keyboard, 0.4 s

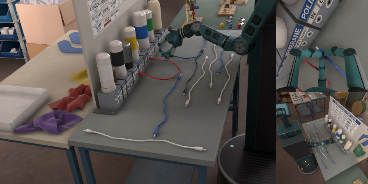R 51 815 1784, -56 82 12, 80 58 -17, 10, tips 0 -9 135, 13 7 138, -13 8 138. Base. Camera 850, -6 50 86, 99 12 0

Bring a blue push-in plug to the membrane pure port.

> d3 r29 s17 k8 e5 j8 x10
